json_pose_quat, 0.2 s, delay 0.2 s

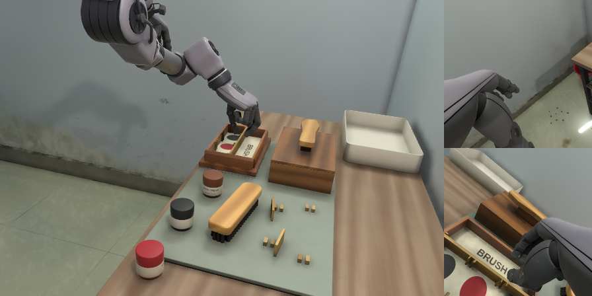R 393 -393 97, 3 -4 -100, 13 -99 5, 16, tips 15 31 125, 22 62 126, 5 62 125, -11 40 64, -27 39 57. L 624 -11 219, 0 0 -100, -100 0 0, 96, tips 15 12 123, 26 -105 124, 5 -106 125, -16 -106 122, -40 -102 103. Base. Camera -520 -649 479, 86 29 -42, 35 -93 7
{"right": {"position": [0.393, -0.393, 0.097], "rotation": [0.022, 0.997, 0.067, 0.011], "gripper": 0.016, "thumb": [0.015, 0.031, 0.125], "index": [0.022, 0.062, 0.126], "middle": [0.005, 0.062, 0.125], "ring": [-0.011, 0.040, 0.064], "little": [-0.027, 0.039, 0.057]}, "left": {"position": [0.624, -0.011, 0.219], "rotation": [0.000, -0.707, 0.707, 0.000], "gripper": 0.096, "thumb": [0.015, 0.012, 0.123], "index": [0.026, -0.105, 0.124], "middle": [0.005, -0.106, 0.125], "ring": [-0.016, -0.106, 0.122], "little": [-0.040, -0.102, 0.103]}, "base": [0.000, 0.000, 0.000]}

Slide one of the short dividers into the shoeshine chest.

{"right": {"position": [0.306, -0.442, 0.099], "rotation": [0.020, 0.999, 0.050, 0.007], "gripper": 0.017, "index": [0.022, 0.063, 0.126], "middle": [0.005, 0.063, 0.125], "ring": [-0.012, 0.040, 0.065], "little": [-0.027, 0.038, 0.058]}, "left": {"position": [0.623, -0.012, 0.218]}}
